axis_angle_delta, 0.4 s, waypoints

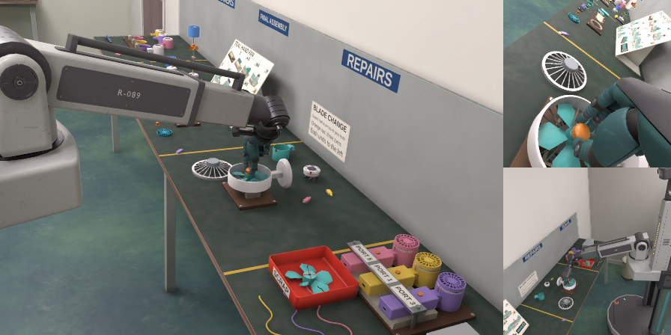R 660 90 86, -1 -1 -100, 42 91 -1, 16, tips 15 31 121, 24 63 123, 6 63 123, -8 28 66, -17 31 57. Base. Camera -156 -884 712, 58 69 -44, 78 -62 7

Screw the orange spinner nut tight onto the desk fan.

position: 0.0 0.0 0.2; rotation: -0.01 -0.02 -1.00 46.2; gripper: 0.3; thumb: 0.1 1.1 -0.4; index: -0.1 -0.6 -0.1; middle: 0.0 -0.7 -0.3; ring: 0.0 0.0 -0.2; little: 0.0 0.0 0.1
base: 0.1 0.0 0.0
